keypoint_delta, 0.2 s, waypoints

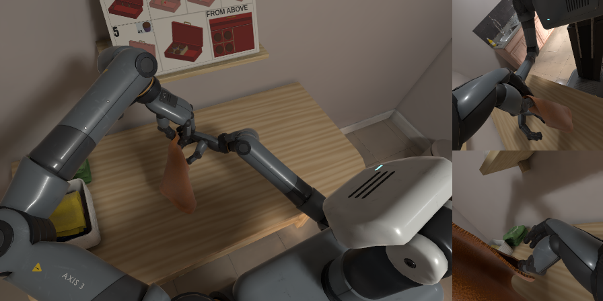R -70 795 536, -72 41 -55, -61 1 79, 39, tips 16 19 124, 26 75 124, 6 75 125, -15 75 121. L -65 596 457, 0 100 0, -100 0 5, 0, tips 18 -43 122, 24 -57 125, 6 -54 124, -13 -50 121. Base. Camera 1757, 8 81 58, 100 -10 0

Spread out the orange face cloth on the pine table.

R499501499503499496498499503t500501500i500500500m500500500r500500500 L500500500t504470483i498521491m500508496r500500500 B500500500
